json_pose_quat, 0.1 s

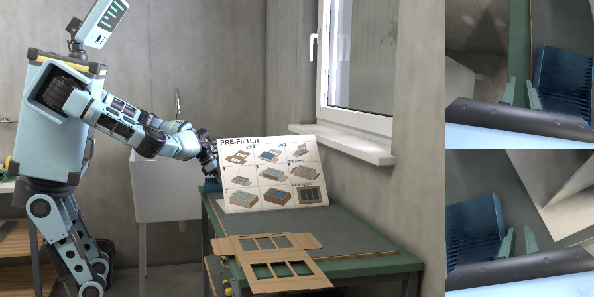R 616 -11 820, 51 -10 -86, -20 -98 0, 19. L 655 194 822, 52 -10 -85, -20 -98 0, 19. Base. Camera 299 -1749 1294, 18 97 -17, 98 -18 -1
{"right": {"position": [0.616, -0.011, 0.820], "rotation": [0.025, 0.959, -0.097, 0.267], "gripper": 0.019}, "left": {"position": [0.655, 0.194, 0.822], "rotation": [0.027, 0.956, -0.095, 0.277], "gripper": 0.019}, "base": [0.000, 0.000, 0.000]}

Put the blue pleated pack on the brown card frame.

{"right": {"position": [0.618, -0.008, 0.806], "rotation": [0.027, 0.958, -0.092, 0.270], "gripper": 0.040}, "left": {"position": [0.655, 0.192, 0.807], "rotation": [0.026, 0.956, -0.091, 0.277], "gripper": 0.040}}
